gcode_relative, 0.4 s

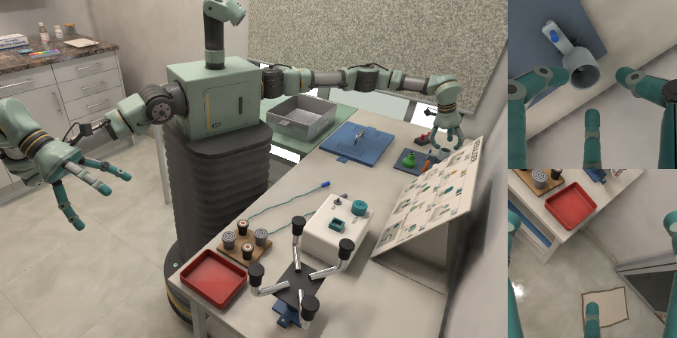R 367 -442 256, 59 52 -62, 69 -73 5, 142, tips 0 -82 147, 71 41 147, -71 41 147. L 479 780 102, 23 29 -93, -38 90 19, 54, tips 0 35 146, 30 -18 146, -30 -18 146. Base. Camera 977 -471 705, -68 46 -57, 54 84 4

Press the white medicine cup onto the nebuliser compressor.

T1 G91 G1 X-0.6 Y0.1 Z0.2
T2 G91 G1 X-0.5 Y-0.4 Z-0.8 A0.0 B0.0 C0.0 S53.9
